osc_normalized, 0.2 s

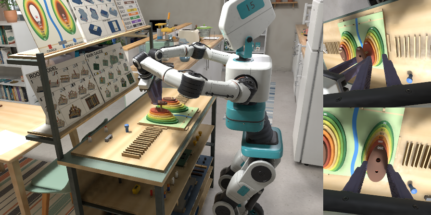R 511 71 1007, 0 1 -100, 8 100 1, 49. L 480 196 1072, -3 -50 -86, 6 86 -50, 26. Base. Camera 8 1482 1574, 30 -88 -38, -95 -31 -4

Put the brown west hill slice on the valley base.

[0.000, 0.000, -0.007, 0.000, 0.000, 0.000, 0.39, 0.000, 0.000, 0.000, 0.000, 0.000, 0.000, 0.59, 0.000, 0.000, 0.000]
